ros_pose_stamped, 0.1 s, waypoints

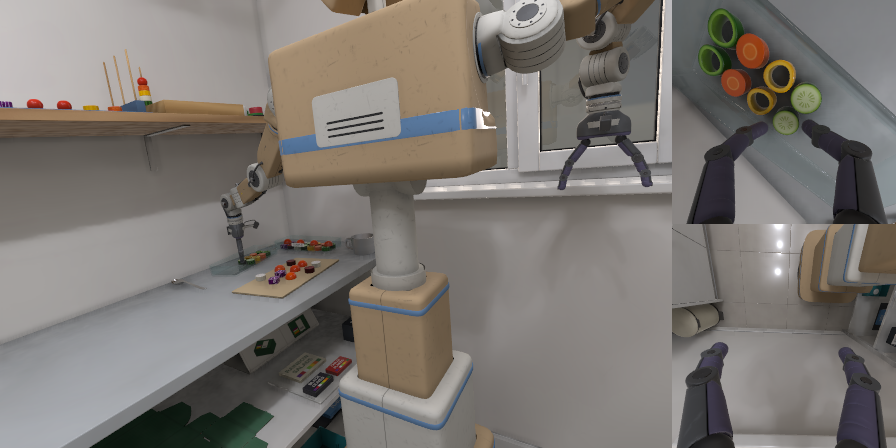R 248 -381 262, 0 0 -100, 0 100 0, 126, tips 0 -74 146, 0 74 147. L 168 781 37, 12 16 -98, -58 -79 -20, 39, tips 0 29 146, 0 -27 147. Base. Camera -714 -370 381, 79 59 -18, 58 -81 -12
right_pose: {position: {x: 0.2479, y: -0.3810, z: 0.2625}, orientation: {x: 0.000, y: -1.000, z: 0.000, w: 0.001}}
right_gripper: {position: 0.1261}
right_thumb: {thumb_x: 0.0000, thumb_y: -0.0744, thumb_z: 0.1461}
right_index: {index_x: 0.0000, index_y: 0.0736, index_z: 0.1467}
left_pose: {position: {x: 0.1678, y: 0.7813, z: 0.0372}, orientation: {x: -0.945, y: 0.311, z: -0.033, w: 0.097}}
left_gripper: {position: 0.0391}
left_thumb: {thumb_x: 0.0000, thumb_y: 0.0291, thumb_z: 0.1462}
left_index: {index_x: 0.0000, index_y: -0.0266, index_z: 0.1471}
base: {forward: 0.0000, left: 0.0000, turn_left: 0.000}

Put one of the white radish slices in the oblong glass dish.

right_pose: {position: {x: 0.2478, y: -0.3812, z: 0.2624}, orientation: {x: 0.000, y: -1.000, z: 0.000, w: 0.001}}
left_pose: {position: {x: 0.1616, y: 0.7692, z: 0.0672}, orientation: {x: -0.945, y: 0.312, z: -0.033, w: 0.097}}
left_gripper: {position: 0.0390}
left_thumb: {thumb_x: 0.0000, thumb_y: 0.0289, thumb_z: 0.1463}
left_index: {index_x: 0.0000, index_y: -0.0263, index_z: 0.1470}
base: {forward: 0.0000, left: 0.0003, turn_left: -0.001}
